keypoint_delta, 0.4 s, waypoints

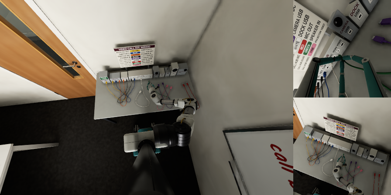R 32 1133 637, -18 45 88, 9 89 -44, 6, tips 0 -9 198, 8 4 199, -8 5 199. Base. Camera 1202, 0 93 36, 100 0 0

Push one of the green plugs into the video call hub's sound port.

R471523537518503501516495505t500499500i498500499m502499499 B500500500
